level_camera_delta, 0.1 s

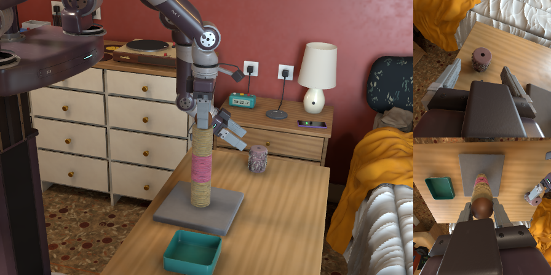R 11 496 1205, 1 100 0, 10 0 99, 47. L 139 667 1465, 82 57 -5, -6 0 -100, 94. Base. Camera 776, 2 41 91, 100 -4 0

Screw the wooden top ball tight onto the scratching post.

R500500500500526500490 L500500500 B500500500
